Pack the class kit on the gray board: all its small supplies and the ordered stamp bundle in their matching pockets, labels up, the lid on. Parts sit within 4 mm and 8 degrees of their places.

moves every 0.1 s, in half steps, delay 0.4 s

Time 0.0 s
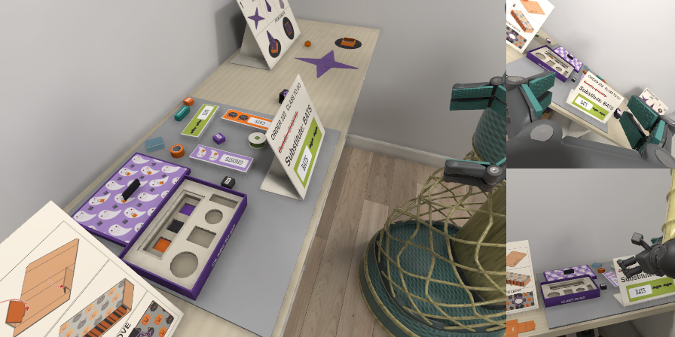C546 R571569332415531544531461587112e582475392

hold
B504500506
B512500521
B521501537
R496502496 B526501546
B524501542
B517501530
R504498502
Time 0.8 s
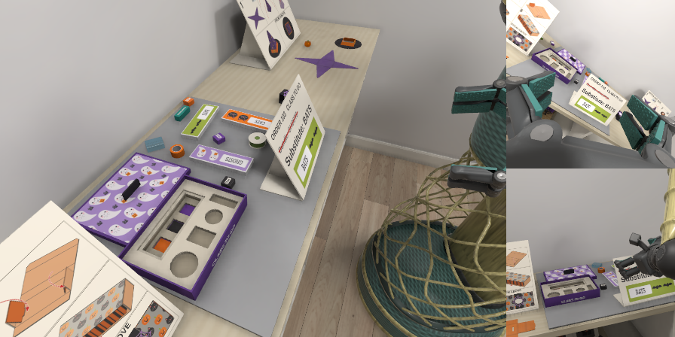C546 R571568329414530541528461588112e580475389

hold
hold
hold
hold
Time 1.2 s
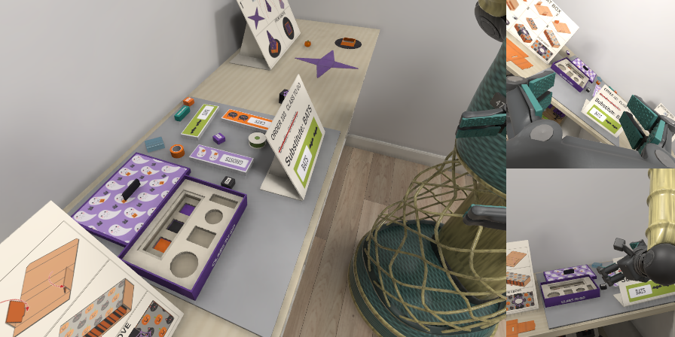C546 R568569313410531531517461590112e570475375

hold
hold
hold
hold
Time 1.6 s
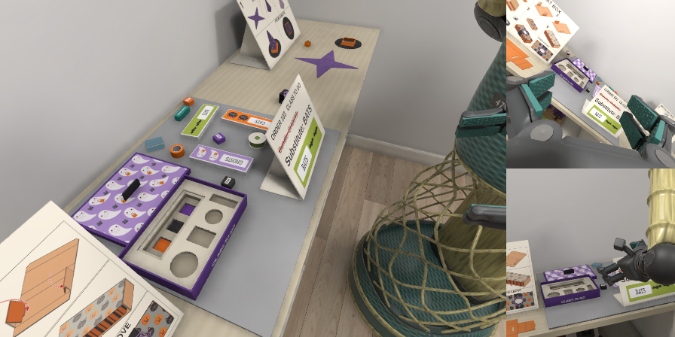C546 R568569314410531531517461590112e570475375

hold
R498498502
R494498503500500498500
R489498505501502496500
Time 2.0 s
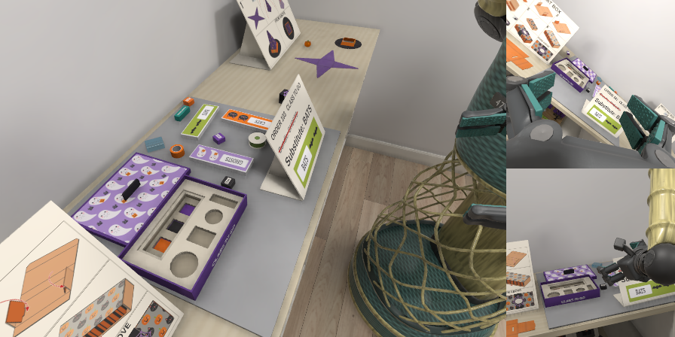C546 R568569314410531531518461590112e570475375

R485496508501502496500
R478494511501502496500e493492523
R474494515499504494500e490490529
R470492516499504490500e487490537
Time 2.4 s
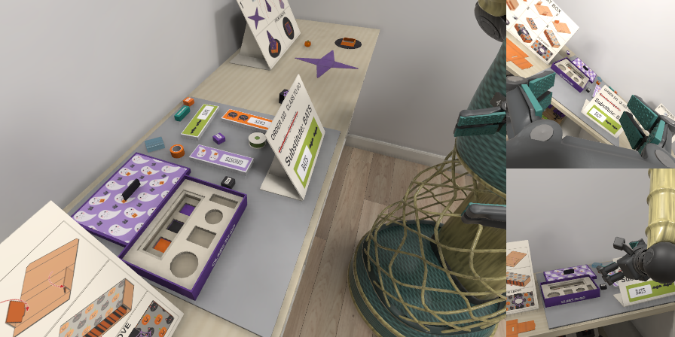C546 R567568314410531531517461590112e569474376

R465492519499504490500e484490544
R461492523499504490500e481492548
R458490525500504488500e481492554
R454490528500504486500e480490560
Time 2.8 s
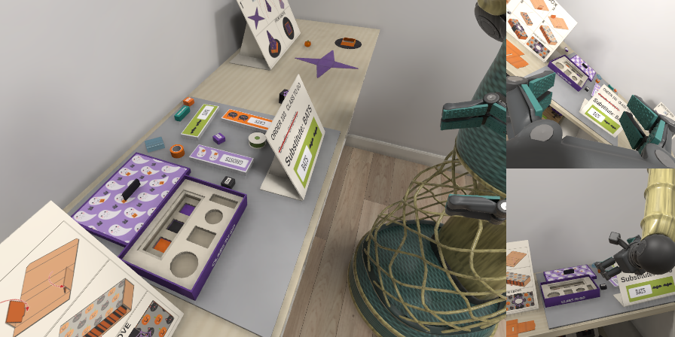C546 R562567317412535533518460590112e567473381

R451490532498504486500e481490564
R449490535496502485500e480492570
R448490539496502485500e482494574
R446490541496504483500e483496578
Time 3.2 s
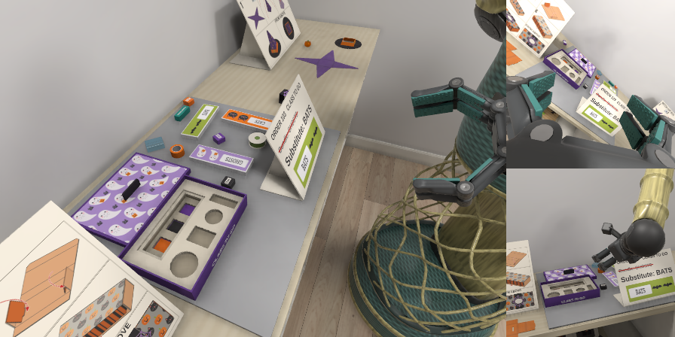C546 R553565322417543536517459590112e563471392

R446490543496502483500e485498581
R445490547494502483500e484498585
R445492549494502483500e486500587
R445494551492500483500e490504589
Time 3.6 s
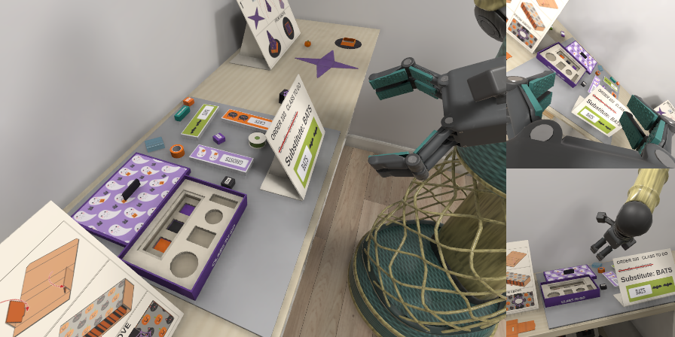C546 R541563330424553536514459590112e559469407

R446494553492500483500e492506592
R448492554490500485500e496508590
R448496556490500485500e498510591
R450496556490498485500e500512591
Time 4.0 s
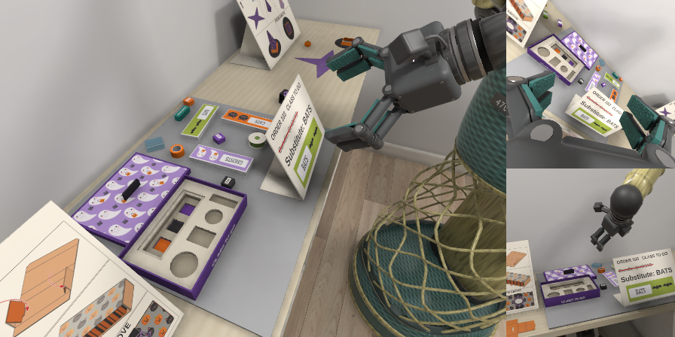C546 R529562341432564535511461592112e556469426

R454496556488498486500e502514589
R456498559488498486500e504518589
R458500557487498488500e507520586
R460500555487498490500e511520582
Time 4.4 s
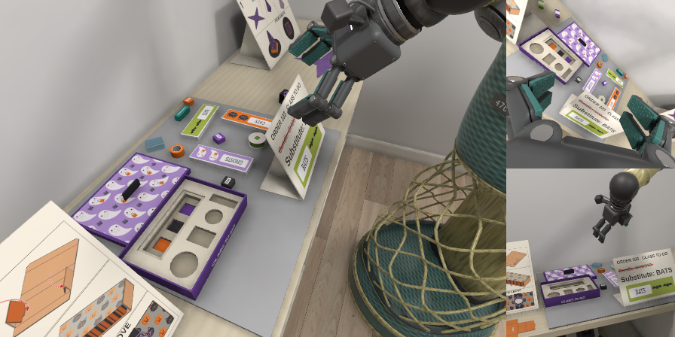C546 R517561354441575530506467594112e555471446

R464502554489498490500e512522576
R467502552489496492500e512522574
R467502550487496492500e514522573
R471502549489498492500e515522565
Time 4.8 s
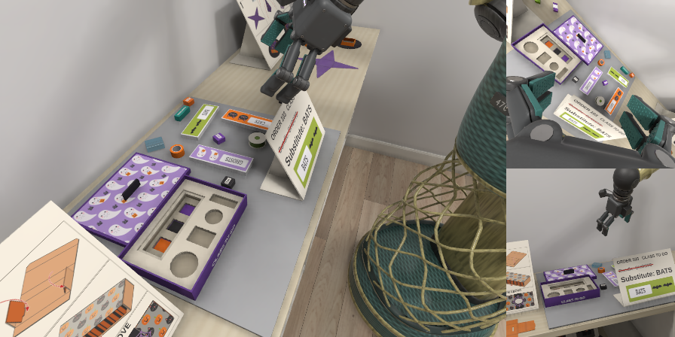C546 R508561366448583521501476597112e557475466

R474502545489498494500e514524560
R476502541488498496500e515522556
R480502540490498497500e515520551
R483504536492498497500e514520544
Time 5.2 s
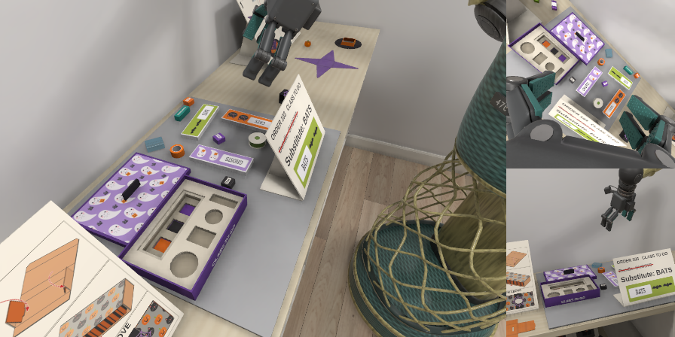C546 R500561378453588512498485599112e560480482

R484504530492498497500e513518538
R486502526492498499500e512516532
R489500523494498499500
R492502517
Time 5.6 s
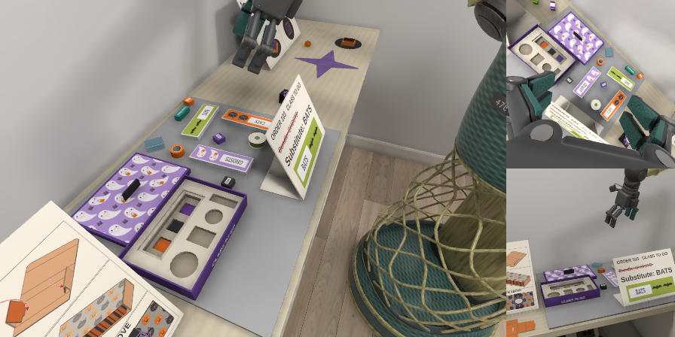C546 R495562388456590504496494600112e563485495

R494502511498500500500
R497500506498500500500
R499500504498500500500
hold
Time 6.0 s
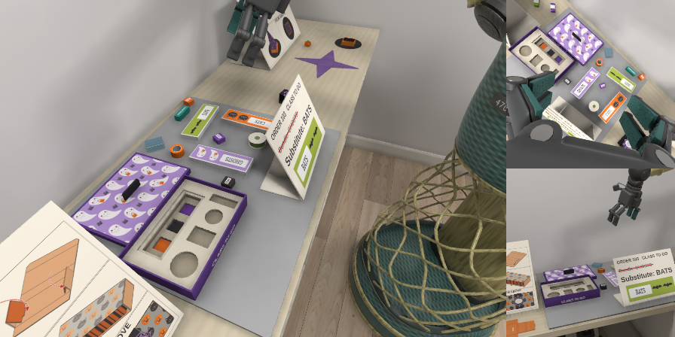C546 R493563394457590499494499600112e566488502

hold
hold
hold
R494506499500498500460
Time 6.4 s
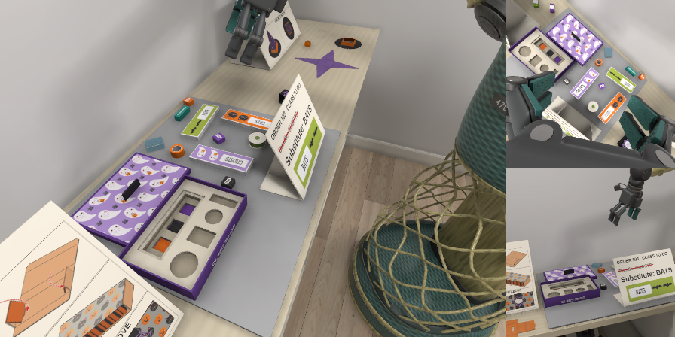C546 R492563395457590497494500600112e567490505

R484514500500494502460
R466526501499490504460
R449536505499486504460
R433544505499482504500
R418546507499480506500
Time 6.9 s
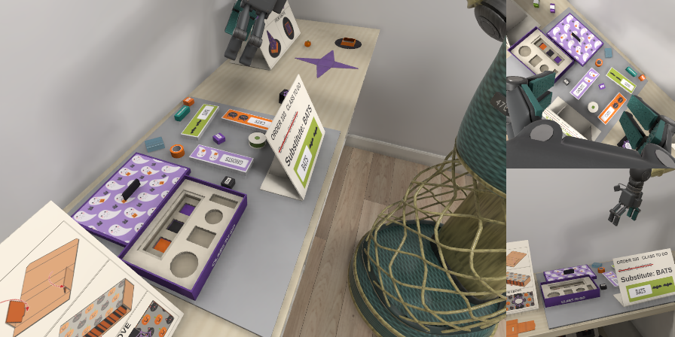C546 R491564395457590497493500600108e566490505

R412548506499480506500
R412550508499482506500
R414552507497484506500
R419558505497484506500
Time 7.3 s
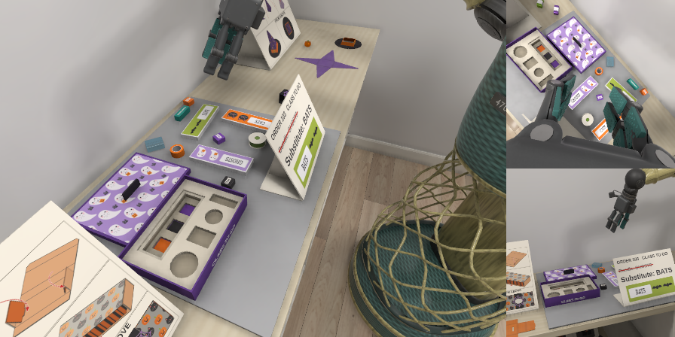C546 R478572396455589492481500598061e563496505

R427568506497486506500
R435576505499490506500
R447584503499492504500
R460588501499494504500
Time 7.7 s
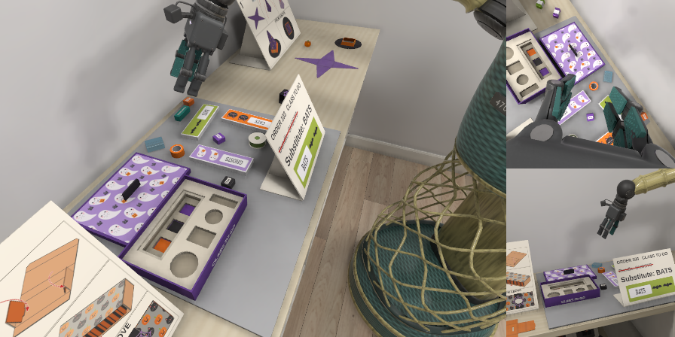C546 R459584398454588485468500595061e556505503

R473588502e477550491
R484582502498498502500
R490570501
R496554499
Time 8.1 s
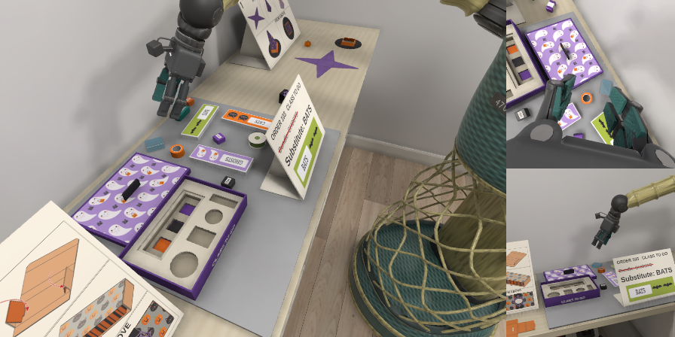C546 R446601399454587481461500592061e549515499

R500534498
R502518498
R502508500
R500504500
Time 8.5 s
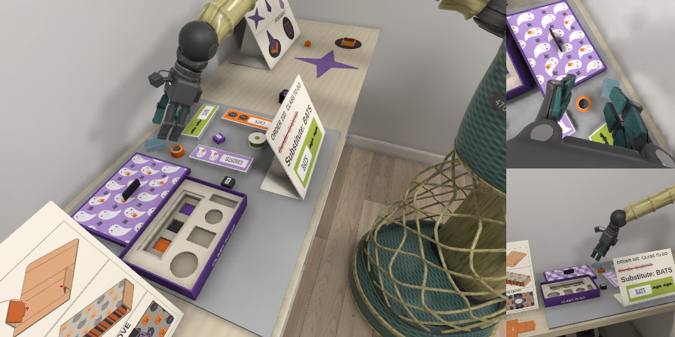C546 R443619400453586479460500592061e544525497

R500502498
hold
hold
hold
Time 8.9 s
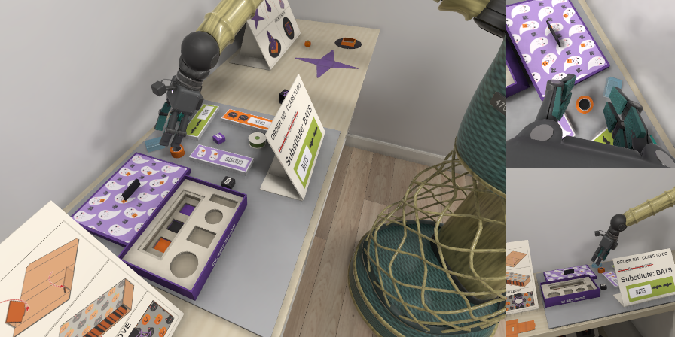C546 R443622400453586479460500592061e543527497

R502514500
R504530501500500500490
R504536499
R504532499502500500490
R502522498
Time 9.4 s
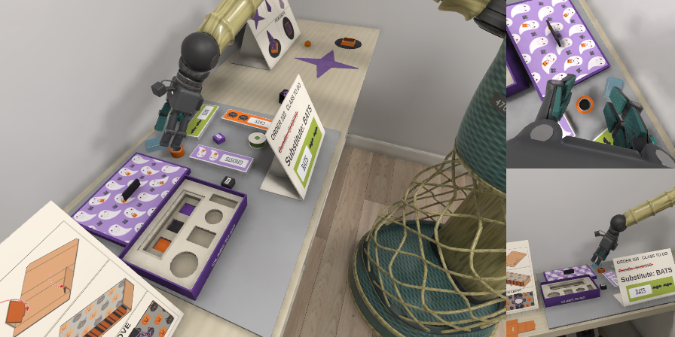C546 R443623400453586479460500592061e543527496

R500514498
R500506500
hold
R502500500500500500460
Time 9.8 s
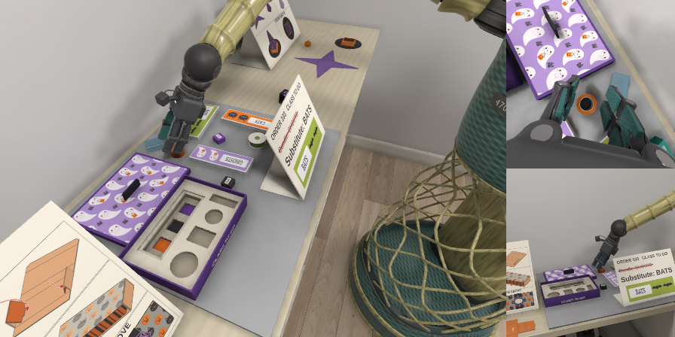C546 R444630400453586480460500592046e542530496

R500500498500500500460
R500500498500500500464
hold
hold
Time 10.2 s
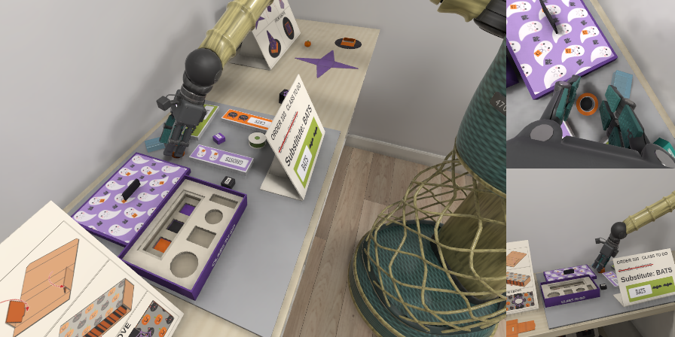C546 R444632400453586480460499592046e542531495

hold
R500496500
R500490500
R503480496
R505468493
R510450485500502500500
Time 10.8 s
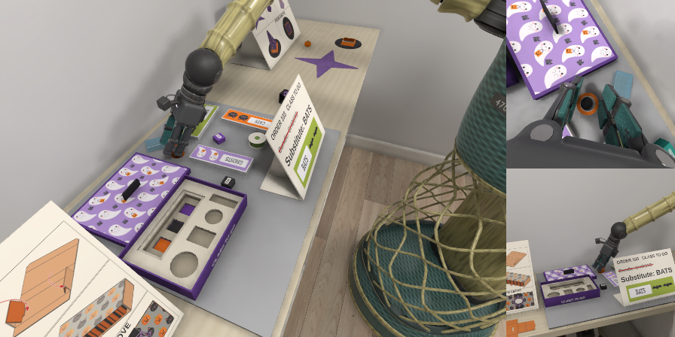C546 R444632400453586480460500591036e542531495

R516438474500504500500
R524434459500506500500
R530436445500508500500
R537446432500508500500
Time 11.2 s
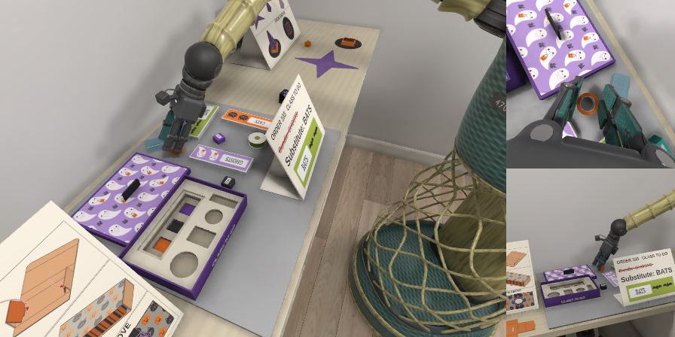C546 R444627399453586480460500592036e542529495

R542454425500510500500e490468456
R548466418500512498500e485472447
R548476414500512498500e482472437
R550488412500512500500e481476431
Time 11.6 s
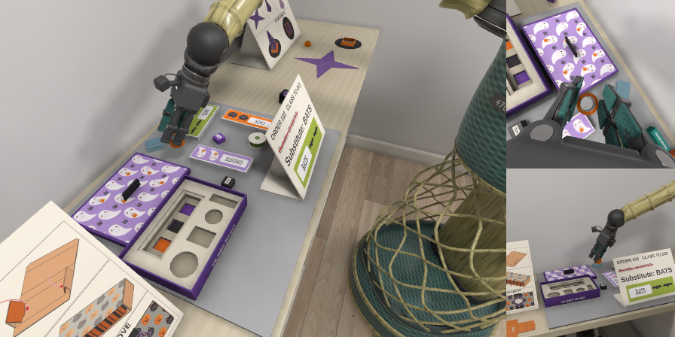C546 R450612389452586482465500594036e543520492

R548496412500512500500e480486427
R548506414500512500500
R548518416500512500500
R545530423500510500500
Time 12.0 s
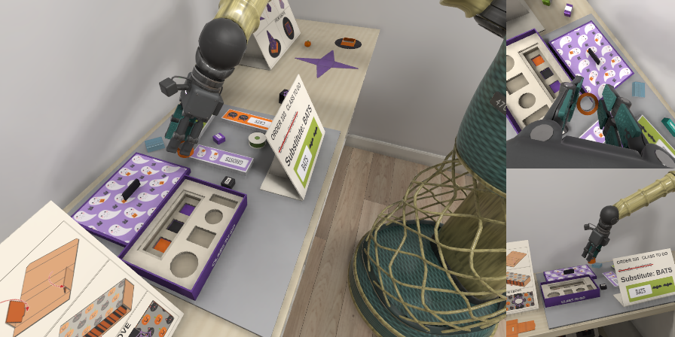C546 R458606373451586486472500596036e540513481

R537538432500510500500
R529542449500508500500
R519542464500504500500
R511536479
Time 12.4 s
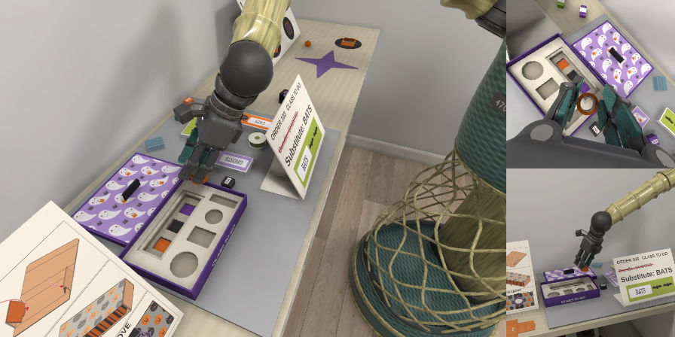C546 R469607354450586490481500598036e535511465

R507528491
R504514499
R502506500
R500504500500502500500
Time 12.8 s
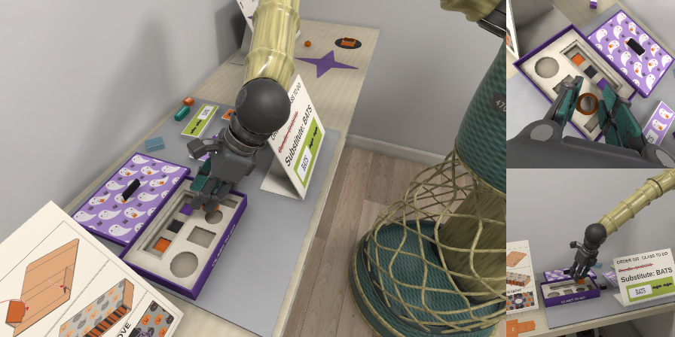C546 R475617341449586494487500599036e531514451

hold
hold
hold
R500504500
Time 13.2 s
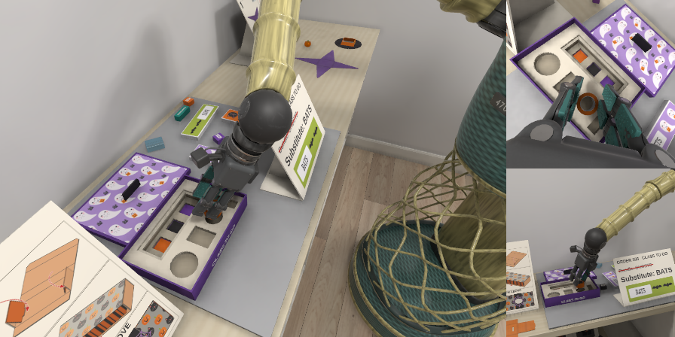C546 R476620341449586493487500599036e530516450

R500512500
R500516500
R500514500
R500516500
R500520500
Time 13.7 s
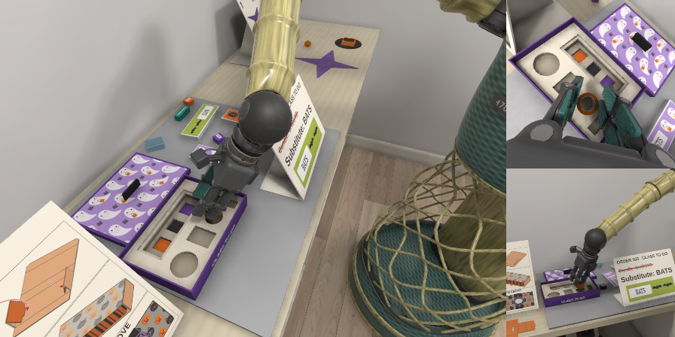C546 R476621341449586494488500599036e530517449

R500518500
R500512500
hold
hold
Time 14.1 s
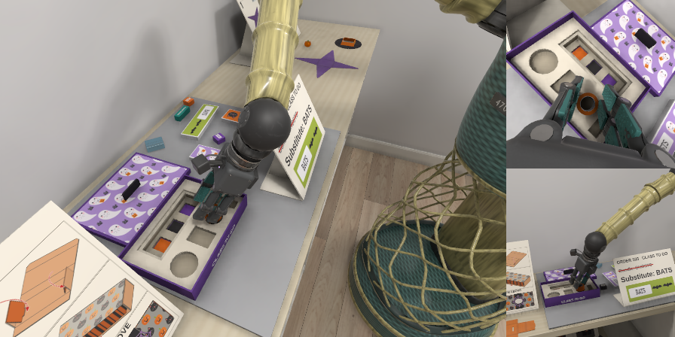C546 R476625341449586494488500599036e530519449

R500502500500500500510
R500502500500500500505
hold
hold
